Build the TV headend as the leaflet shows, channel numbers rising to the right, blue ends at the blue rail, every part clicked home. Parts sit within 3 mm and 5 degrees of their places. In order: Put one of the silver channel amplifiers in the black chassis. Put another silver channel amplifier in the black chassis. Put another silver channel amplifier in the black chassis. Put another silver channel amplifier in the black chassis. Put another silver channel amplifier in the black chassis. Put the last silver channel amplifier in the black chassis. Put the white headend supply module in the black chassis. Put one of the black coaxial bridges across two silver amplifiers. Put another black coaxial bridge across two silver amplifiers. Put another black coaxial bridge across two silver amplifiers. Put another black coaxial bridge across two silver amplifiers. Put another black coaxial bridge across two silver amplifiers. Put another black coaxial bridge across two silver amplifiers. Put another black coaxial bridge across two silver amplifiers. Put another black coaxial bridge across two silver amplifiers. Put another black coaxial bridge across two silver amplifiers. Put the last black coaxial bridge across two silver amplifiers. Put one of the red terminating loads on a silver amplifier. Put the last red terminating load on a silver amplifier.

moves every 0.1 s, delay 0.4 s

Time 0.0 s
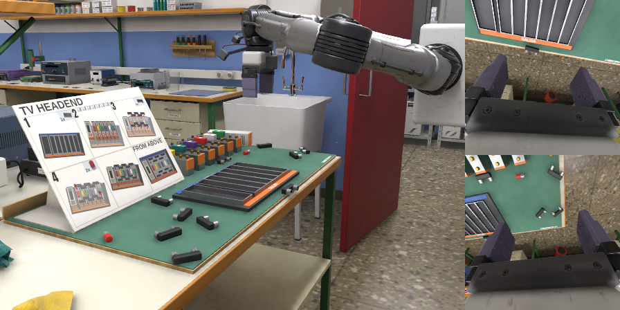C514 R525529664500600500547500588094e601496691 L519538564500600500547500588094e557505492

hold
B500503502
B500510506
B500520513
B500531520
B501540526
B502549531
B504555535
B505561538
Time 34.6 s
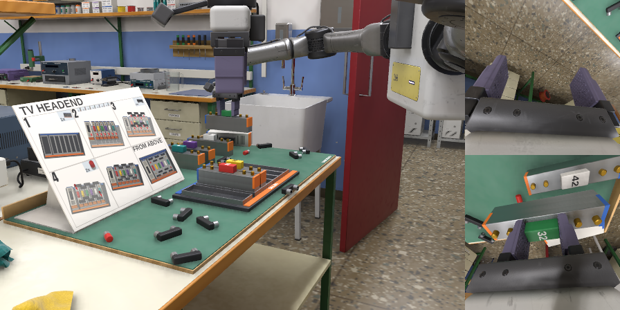C514 R499565649501600500412500547043e578506660 L501519425500600500507500600094e565485375

R510493445
R509497445499500499500
R508500445e476498489
R506504445e473499486
R504507445500500499500e469501483
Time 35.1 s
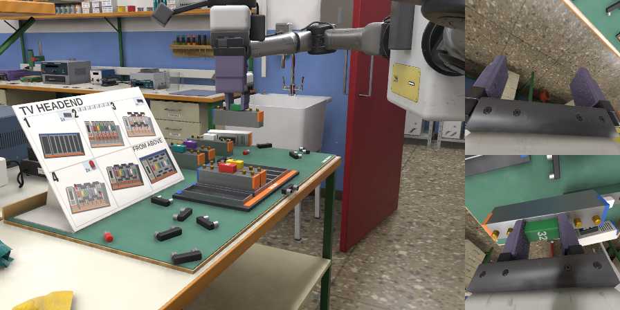C514 R506557625502600500412502547043e578503660 L501519425500600500507500600094e565486375

R503511446
R501514447499500499500
R499519450
R497523453
R495528457499499499500
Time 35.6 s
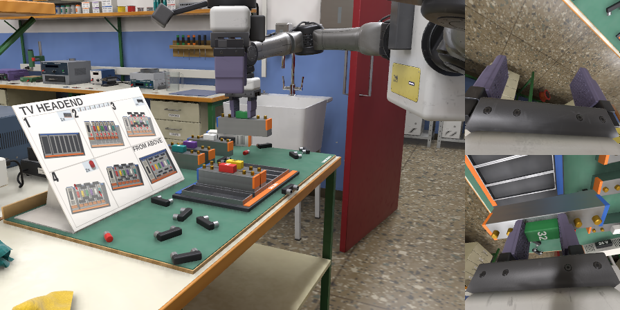C514 R510559596503600499412503547043e566503654 L501519425500600500507500600094e565486375

R493530462e473516471
R493528471e479513475
R495519482
R498511492
hold
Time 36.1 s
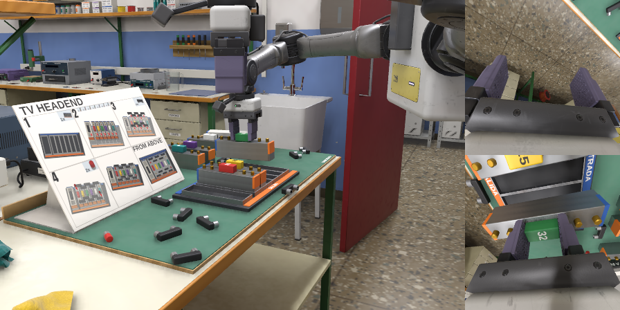C514 R509572567505600498412505547043e549510640 L501519425500600500507500600094e565486375

R499500500
hold
hold
R499503501
R499506501
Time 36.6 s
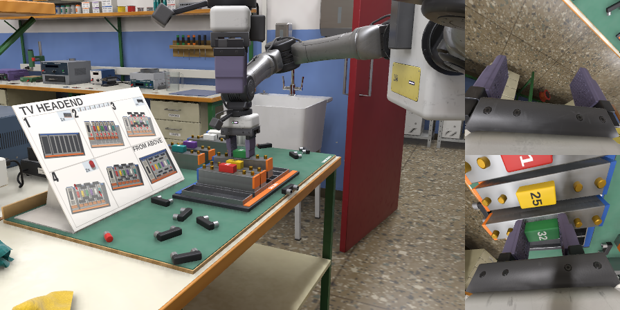C514 R508580560505600498412505547043e542515632 L501519425500600500507500600094e565485375

R498505501
R497503502501501500500
R498503501502501502500
R500505500502500504500
R501507500502500504500
R501509501
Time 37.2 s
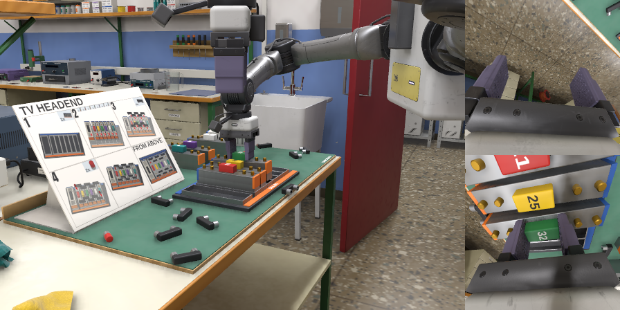C514 R507582561505600498412505547043e542516632 L501519425500600500507500600094e565485375

R500511500
R500515501
R500516501
R499514501
R499506501
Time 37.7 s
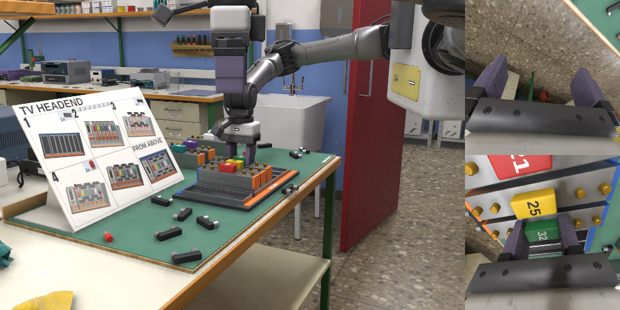C514 R507585560501600500412500547043e542517631 L501519425500600500507500600094e565485375

R499498501
R499497501
hold
hold
hold
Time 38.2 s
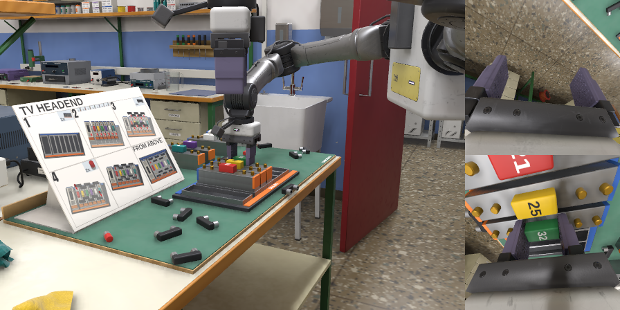C514 R508585560500600500412500547043e542518631 L501519425500600500507500600094e565486375

R499499500
hold
hold
hold
R499499500500500500500
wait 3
R499499500500500500517
R499500500
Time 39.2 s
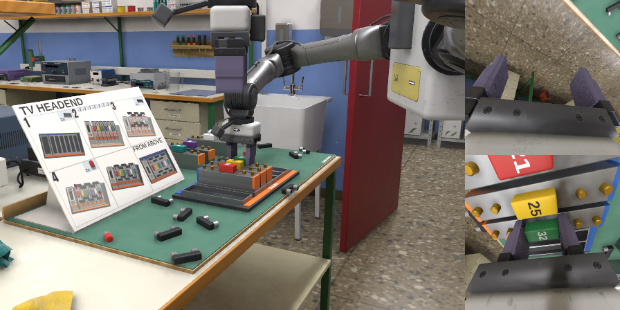C514 R508585560500600500412500547043e542518631 L501519425500600500507500600094e565485375

hold
hold
R500500500
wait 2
R500496501
R499490502
R495482507
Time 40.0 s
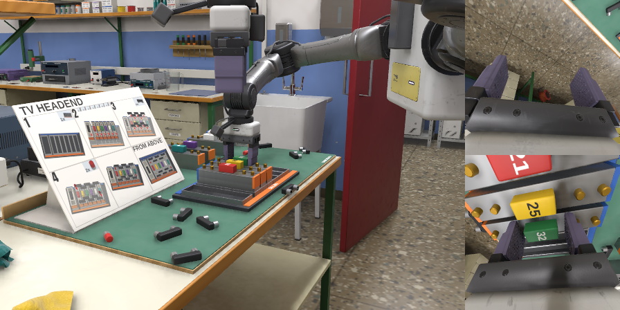C514 R507585560500600500412500547060e542518631 L501519425500600500507500600094e565485375

R491475515
R484475526
R478482535
R474490541
R473497544
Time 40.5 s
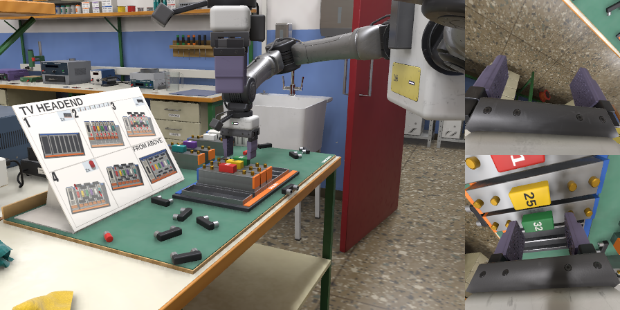C514 R506579562500600500412500547060e543516632 L501519425500600500507500600094e565485375

R473501545e509497509
R472504545e506498506
R472506545e504499504
R473507544
R473508544
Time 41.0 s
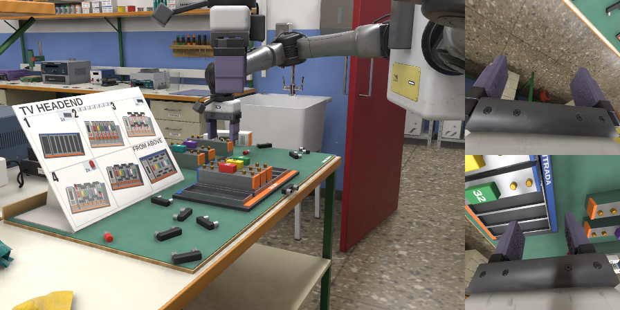C514 R493573583501600500412501547060e549511640 L501519425500600500507500600094e565486375

R472509544
R473510543
R475510541500500501500
R479509533
R485507522
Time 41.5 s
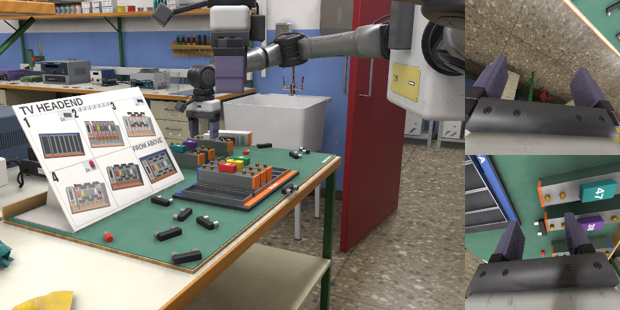C514 R478576607501600500412501547060e550511641 L501519425500600500507500600094e565486375

R492504511
hold
hold
R500501500
R499507500
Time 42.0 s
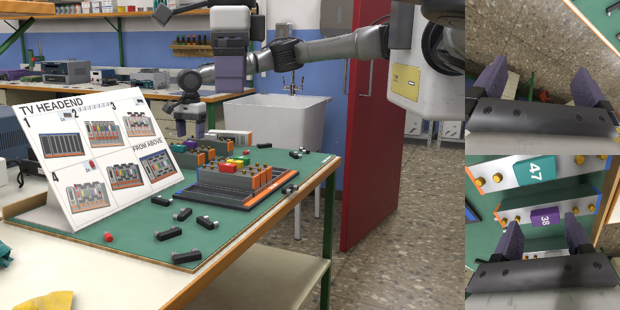C514 R467580624500600500412500547060e546515636 L501519425500600500507500600094e565486375

R499513499e498503496
R499517498
R499517499
R500512500
hold
hold
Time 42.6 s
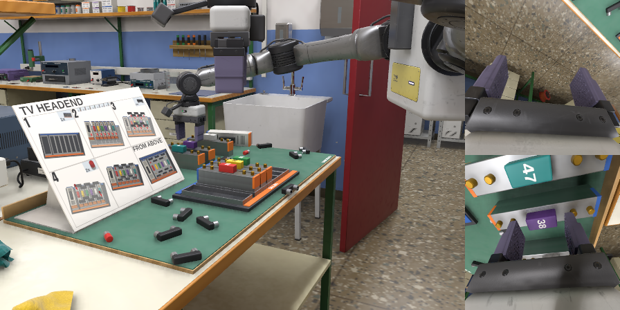C514 R467583624500600500412500547060e545516635 L501519425500600500507500600094e565486375

R500499500500500500473
hold
hold
hold
hold
